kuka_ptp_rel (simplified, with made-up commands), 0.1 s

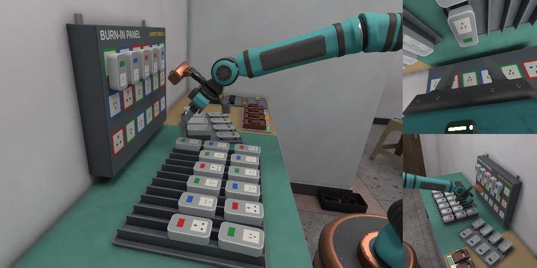R joints 29 9 101 0 34 -3, 762 -392 138, 52 -29 -81, 46 89 -3, 68. Camera 927 427 437, -24 -89 -39, -97 25 4

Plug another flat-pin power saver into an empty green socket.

PTP_REL {A1 -0.13, A2 1.03, A3 -0.96, A4 -0.21, A5 2.66, A6 0.16}
